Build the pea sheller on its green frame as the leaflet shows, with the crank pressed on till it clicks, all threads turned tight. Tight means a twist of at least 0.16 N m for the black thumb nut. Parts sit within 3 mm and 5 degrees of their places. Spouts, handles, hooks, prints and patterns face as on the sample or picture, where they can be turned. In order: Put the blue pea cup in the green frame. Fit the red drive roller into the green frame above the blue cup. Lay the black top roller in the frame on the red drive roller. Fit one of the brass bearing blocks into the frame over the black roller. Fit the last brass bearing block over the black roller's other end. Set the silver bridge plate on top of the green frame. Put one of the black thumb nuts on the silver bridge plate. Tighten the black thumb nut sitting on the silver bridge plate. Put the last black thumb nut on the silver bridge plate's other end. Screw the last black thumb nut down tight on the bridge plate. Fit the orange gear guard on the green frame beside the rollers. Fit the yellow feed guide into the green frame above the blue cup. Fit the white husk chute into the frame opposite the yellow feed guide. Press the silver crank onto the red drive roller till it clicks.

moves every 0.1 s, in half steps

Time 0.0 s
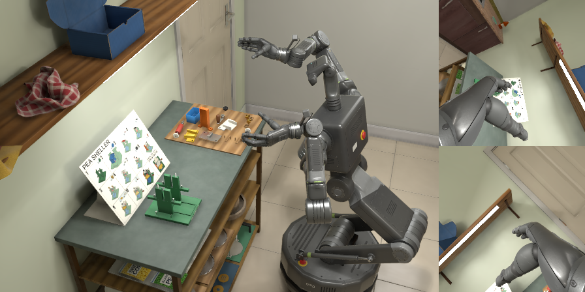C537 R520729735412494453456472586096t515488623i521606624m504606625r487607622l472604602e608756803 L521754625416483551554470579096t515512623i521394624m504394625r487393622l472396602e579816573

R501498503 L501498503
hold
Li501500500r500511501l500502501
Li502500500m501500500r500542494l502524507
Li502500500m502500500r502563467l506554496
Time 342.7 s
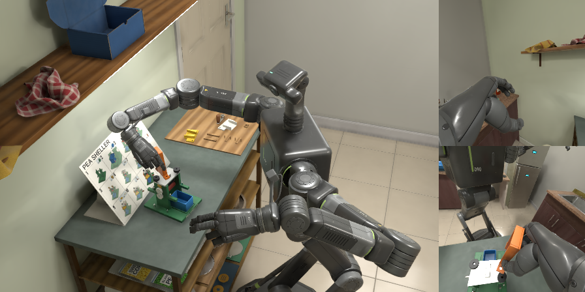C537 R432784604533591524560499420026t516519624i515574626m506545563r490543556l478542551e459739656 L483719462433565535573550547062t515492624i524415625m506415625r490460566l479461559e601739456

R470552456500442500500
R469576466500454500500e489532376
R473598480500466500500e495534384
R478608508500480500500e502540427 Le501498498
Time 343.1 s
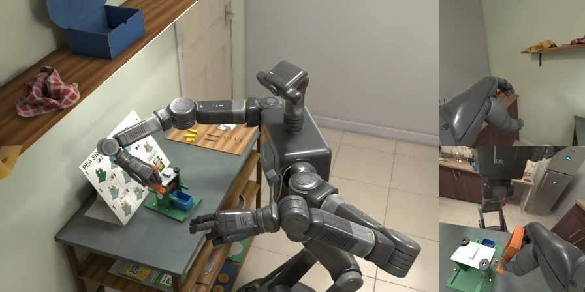C537 R426798597524591533583499444026t516519624i515574626m506545563r490543556l478542551e455746631 L483719462433565535573550547062t515492624i524415625m506415625r490460566l479461559e602739456

R489608528
R499596535
R503572528
R504552520
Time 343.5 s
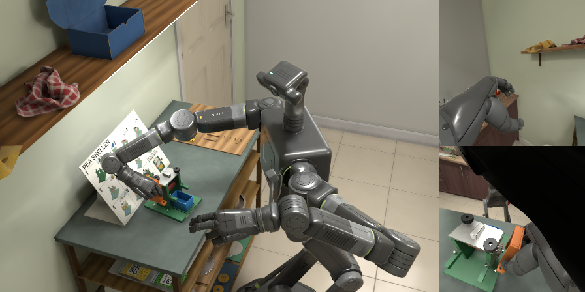C537 R425817602523591534585498447026t516519624i515574626m506545563r490543556l478542551e456755628 L483719462433565535573550547062t515492624i524415625m506415625r490460566l479461559e601739456

R502536511
R504524508
R503518505
R502516507
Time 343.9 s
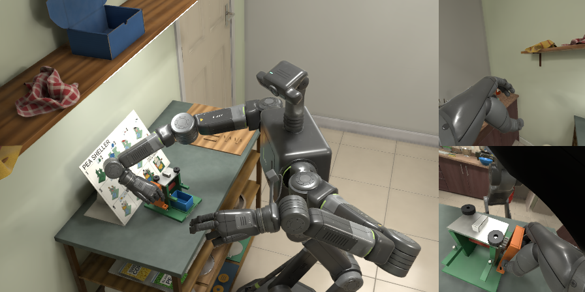C537 R425823603523591534585499447026t516519624i515574626m506545563r490543556l478542551e456759628 L483719462433565535573550547062t515492624i524415625m506415625r490460566l479461559e602739456

R502514507
R503508505
R501502503
hold
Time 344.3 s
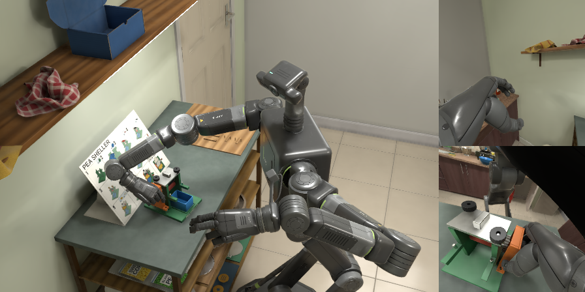C537 R425825604523591534585499447026t516519624i515574626m506545563r490543556l478542551e456760629 L483719462433565535573550547062t515492624i524415625m506415625r490460566l479461559e602739456

hold
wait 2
R503498505
hold
hold
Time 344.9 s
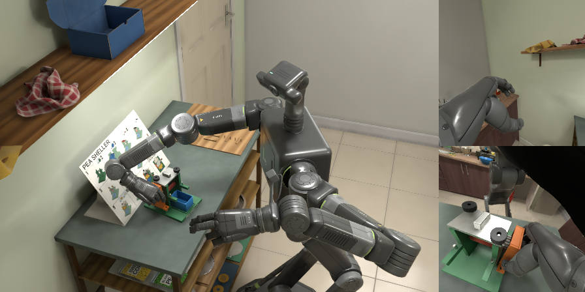C537 R426825604523591534585499447026t516519624i515574626m506545563r490543556l478542551e456760630 L483719462433565535573550547062t515492624i524415625m506415625r490460566l479461559e602739456

hold
hold
R503500503499498502500
R506502502499498504500
R504504501
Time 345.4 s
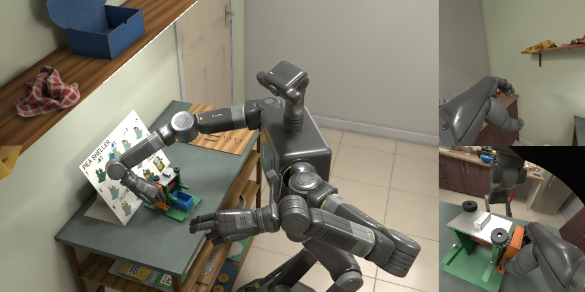C537 R426825604521592534585500448026t516519624i515574626m506545563r490543556l478542551e456759632 L483719462433565535573550547062t515492624i524415625m506415625r490460566l479461559e602739456

R502506501
R501508503
R501508503499500502500
hold
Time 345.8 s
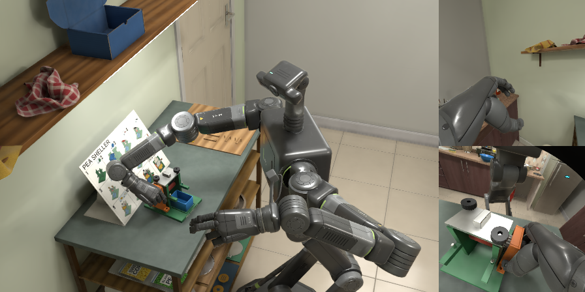C537 R426827604520592534585500448026t516519624i515574626m506545563r490543556l478542551e456760632 L483719462433565535573550547062t515492624i524415625m506415625r490460566l479461559e602739456

hold
R499498502
hold
hold
R501504503498500499500
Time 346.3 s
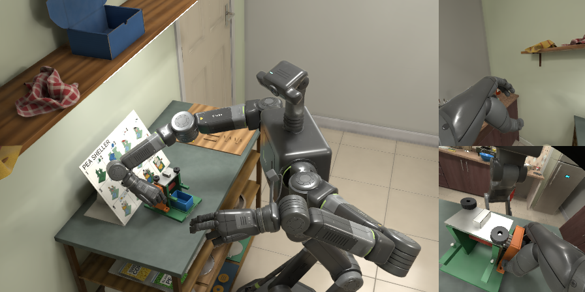C537 R426827604520592534585500448026t516519624i515574626m506545563r490543556l478542551e456759632 L483719462433565535573550547062t515492624i524415625m506415625r490460566l479461559e602739456

R501508503496498501500
R501508504493500502500
R501506504492500504500
R503506505494500504500e498490518
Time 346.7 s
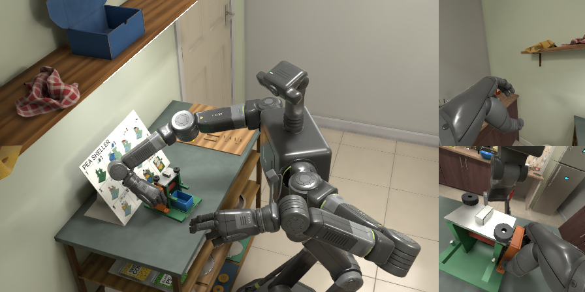C537 R427829604519594530585500448026t516519624i515574626m506545563r490543556l478542551e456760635 L483719462433565535573550547062t515492624i524415625m506415625r490460566l479461559e602739456

R503504503495500503500t501514498i501486497
R501502504t500505499i500495499
R501500503497500501500t500499500i500501500
Rt500499500i501501500
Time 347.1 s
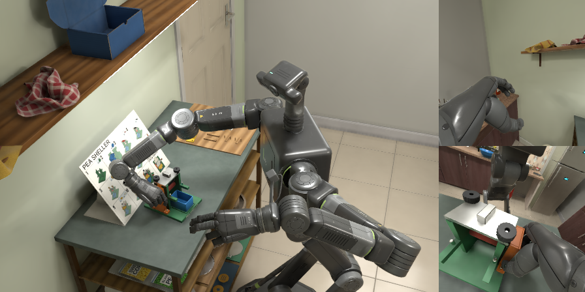C537 R427829605517594528586500448028t515517624i515576626m506545563r490543556l478542551e456759637 L483719462433565535573550547062t515492624i524415625m506415625r490460566l479461559e602739456

Rt500498500i500502500
R499500502t500498500i500502500
Rt500496500i500504500
Rt500498500i500503500m500499502r500499502l500499501
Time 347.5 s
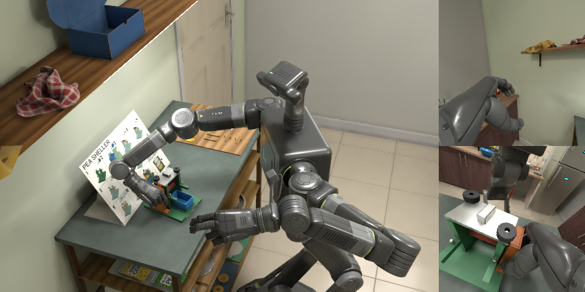C537 R427829605517594528586500448033t515514624i515579626m506545563r490543556l478542551e456759637 L483719462433565535573550547062t515492624i524415625m506415625r490460566l479461559e602739456

Rm500499506r500498504l500499504
Rr500499503l500499503
Rm500500506r500499506l501499505
Rm500500506
